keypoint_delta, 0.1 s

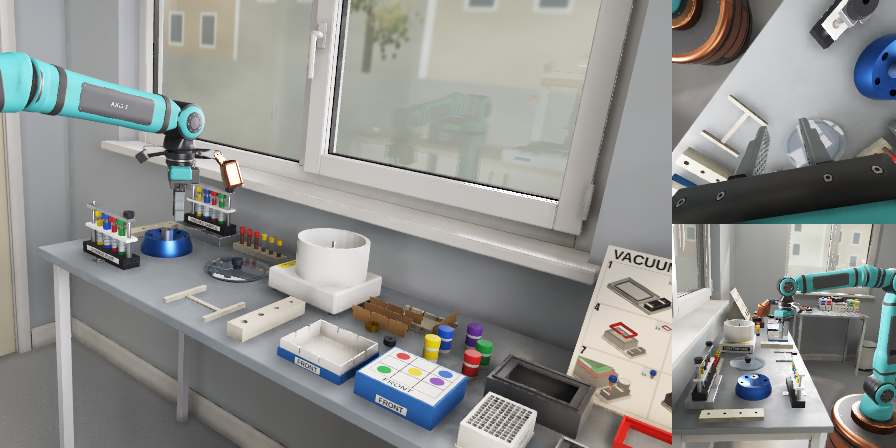R -347 357 1277, -1 100 1, -33 -1 94, 38. Camera 533, 3 26 97, 99 -10 0

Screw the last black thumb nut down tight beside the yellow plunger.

R572498466513500503493501494
